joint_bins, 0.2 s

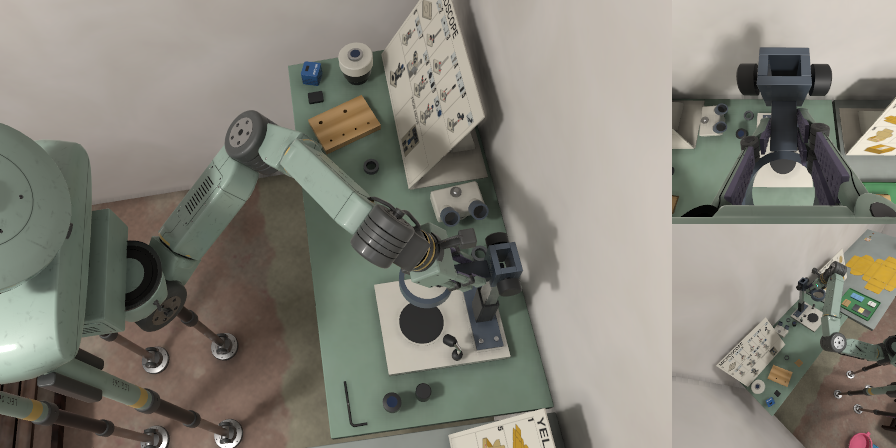R joints -43 112 66 95 94 91 -56, 816 -77 317, 57 0 -82, 1 -100 0, 31. Torso joints 598. Base. Camera 647 -413 1295, -4 43 -90, 99 -12 -10

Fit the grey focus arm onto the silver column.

128 128 130 130 130 128 126 40 128 128 128 128
